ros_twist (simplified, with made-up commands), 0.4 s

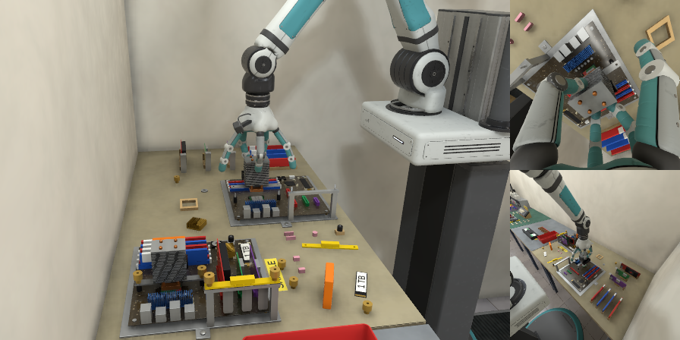R 501 40 921, 1 -1 -100, -3 -100 1, 34, tips 0 -32 147, 89 -29 145, 12 18 146, -12 18 147, -89 -29 145. Base. Camera 706 1086 1332, -18 -91 -38, -98 18 1

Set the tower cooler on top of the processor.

twist: {linear: {x: -0.007, y: 0.000, z: -0.012}, angular: {x: 0.01, y: 0.00, z: 0.00}}
gripper: {position: 0.019}
thumb: {thumb_x: 0.000, thumb_y: 0.000, thumb_z: 0.000}
index: {index_x: 0.000, index_y: 0.000, index_z: 0.000}
middle: {middle_x: 0.000, middle_y: 0.000, middle_z: 0.000}
ring: {ring_x: -0.003, ring_y: 0.000, ring_z: -0.001}
little: {little_x: 0.000, little_y: 0.000, little_z: 0.000}
cmd_vel: {linear: {x: 0.000, y: 0.000}, angular: {z: 0.000}}
